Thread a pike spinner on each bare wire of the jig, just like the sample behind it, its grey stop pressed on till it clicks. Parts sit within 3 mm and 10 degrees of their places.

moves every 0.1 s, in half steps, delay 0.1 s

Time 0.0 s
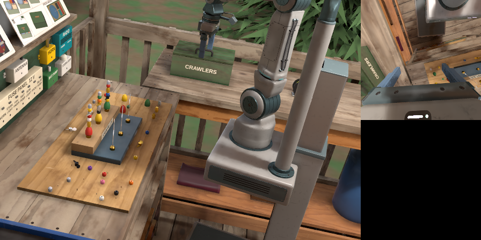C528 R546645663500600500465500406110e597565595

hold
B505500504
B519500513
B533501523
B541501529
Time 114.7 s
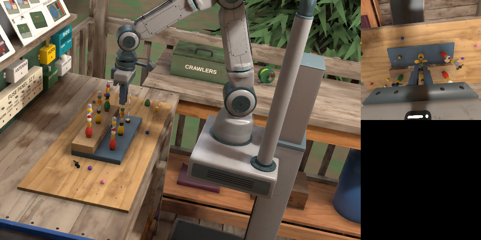C528 R473671586500600500482500402011e547569601

hold
R499504498
R499510498
R500512500
R501512502
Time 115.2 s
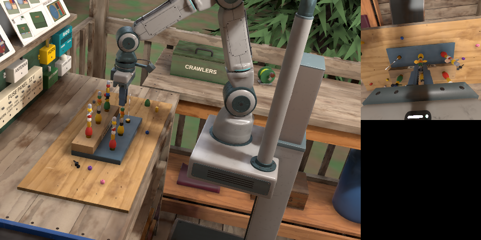C528 R472673586500600500482500402011e547569601

R501514502
R500518500
R500518500
R500518500
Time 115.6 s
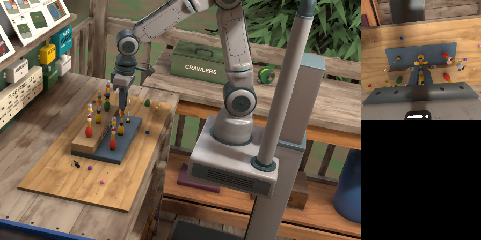C528 R473676586500600500482500402011e545570601

R500518500
R500516500
R500504500
R500494500
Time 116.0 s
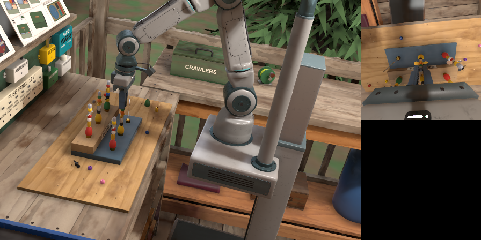C528 R473676586500600500483500402011e545570601

R500492500
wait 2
R500492500498500501517
hold
R500492500
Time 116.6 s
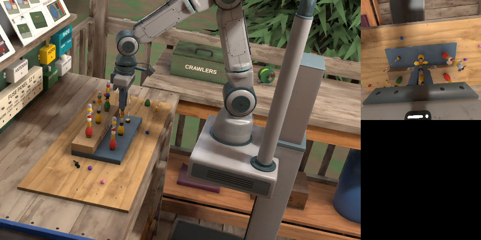C528 R472675586500600500483500402016e545570601

hold
R502494503502500499512
R504480509
R510470530
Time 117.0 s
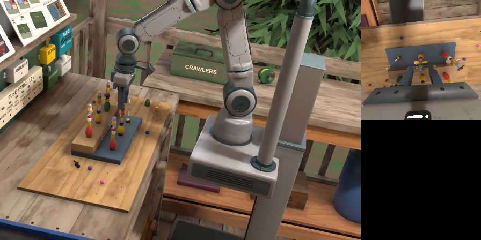C528 R473674586500600500483500402040e546569601

R518470565
R526478593
R529494605
R530510606
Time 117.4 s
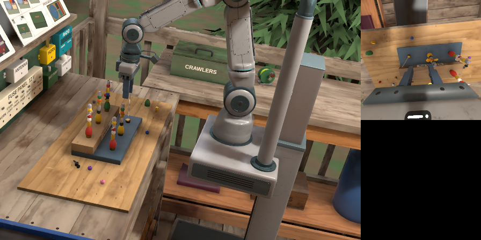C528 R476668599500600500483500402040e553567603

R529518608500500500500
R528524606
R529532605
R530538602
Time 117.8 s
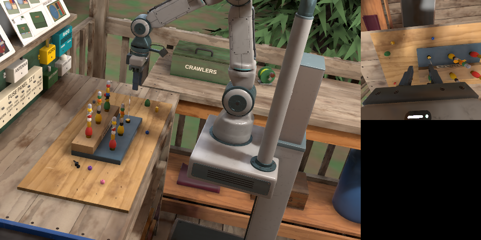C528 R483671622500600500483500402040e556567607

R528542599
R526550595
R525560591
R523568580
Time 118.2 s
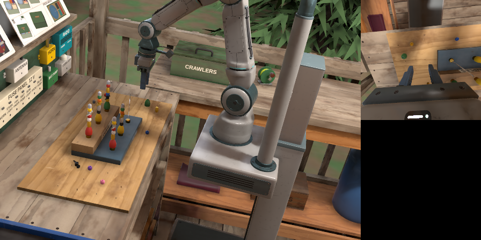C528 R489681644500600500483500402040e551569613

R518572565
R511564543
R506546520
R503526505
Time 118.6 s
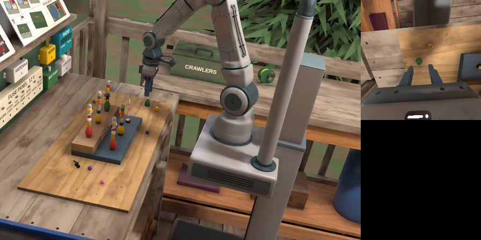C528 R493696658500600500483500402040e542573623

hold
hold
hold
R500518500
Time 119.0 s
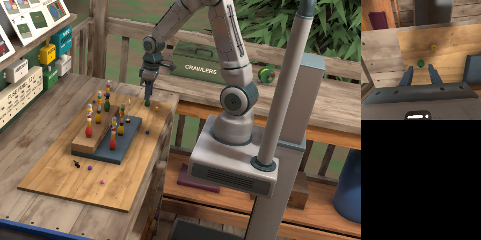C528 R493699659500600500483500402040e540574624

R500536500
R500536500
R500526500
R500516500
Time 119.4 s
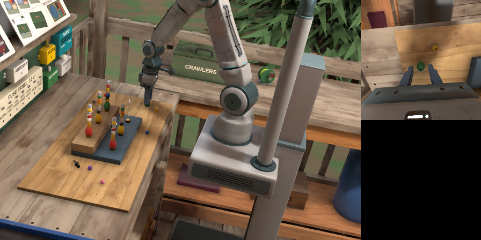C528 R493705659500600500483500402040e536577626

R498508501
hold
hold
R500500500500500500460
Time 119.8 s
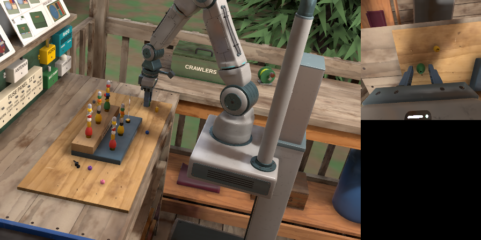C528 R493707659500600500483500402040e535578628

hold
hold
hold
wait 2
R498486494
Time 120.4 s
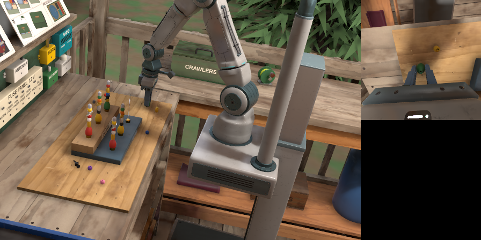C528 R493707659500600500483500402023e535578628

R496468486
R490446466
R483432444
R477426427
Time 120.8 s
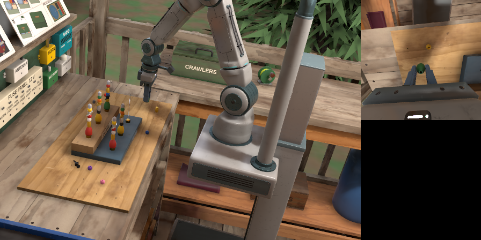C528 R491699654500600500483500402023e539575623

R474428419
R473432417
R471436414
R470440412
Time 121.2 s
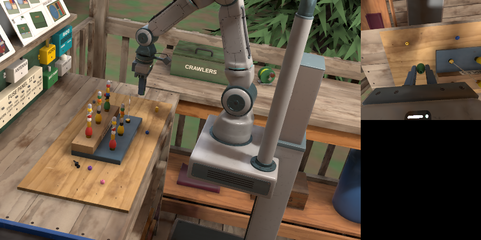C528 R486683636500600501483501402023e549569612

R470444412
R471452414
R474462422
R483480444
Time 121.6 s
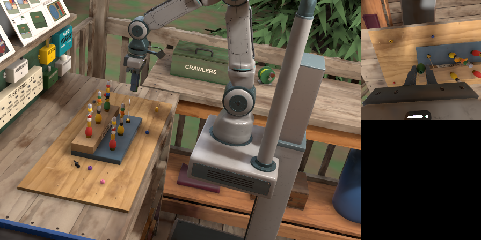C528 R479671617500600500483501402023e554567606

R490496466
R496502486
R498502497
hold
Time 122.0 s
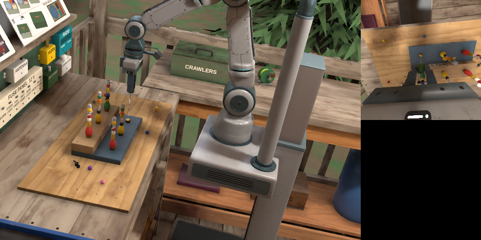C528 R477670611500600500483500402023e553567605

hold
R498506501
R498510501
R500512500
R500512500
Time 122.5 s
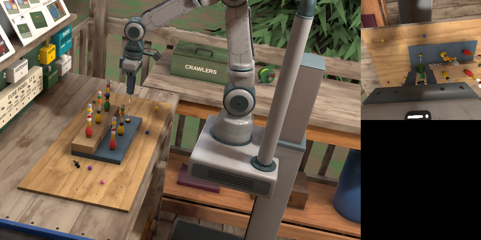C528 R477672611500600500483500402023e552568605

R500518500
R500528500
R500548500
R500566500
